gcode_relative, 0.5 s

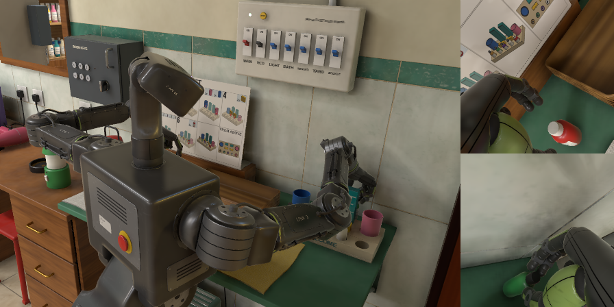R 708 -129 942, 3 1 -100, 89 -46 2, 21, tips 15 28 124, 24 64 125, 6 65 125, -10 40 66, -21 39 60. L 389 462 972, 0 0 -100, -98 18 0, 59, tips 14 -10 124, 24 -84 125, 6 -84 125, -10 -40 66, -22 -39 59. Base. Camera -384 -651 1559, 65 66 -39, 72 -69 4

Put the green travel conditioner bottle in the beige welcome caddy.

T1 G91 G1 X0.0 Y0.0 Z0.0 A0.0 B0.0 C0.0 S0.1
T1 M100 (thumb) 0.1 0.9 0.2
T1 M100 (index) 0.3 -4.2 0.0
T1 M100 (middle) 0.0 -7.5 0.1
